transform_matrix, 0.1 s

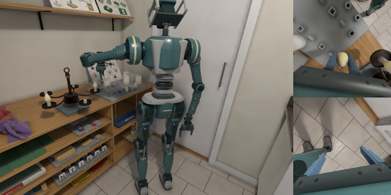R 83 -329 482, 0 0 -100, 0 -100 0, 110. L 460 403 972, 0 -1 -100, -92 38 0, 33. Base. Camera -997 446 1421, 87 -29 -41, -29 -95 5
right matrix: 1.000 0.004 0.004 0.083 0.004 -1.000 -0.003 -0.329 0.004 0.003 -1.000 0.482; gripper: 0.110
left matrix: -0.383 -0.924 -0.001 0.460 -0.924 0.383 -0.013 0.403 0.012 -0.004 -1.000 0.972; gripper: 0.033
base: 0.000 0.000 0.000

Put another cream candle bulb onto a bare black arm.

left matrix: 0.029 -1.000 -0.007 0.455 -1.000 -0.029 -0.011 0.458 0.011 0.007 -1.000 0.983; gripper: 0.023
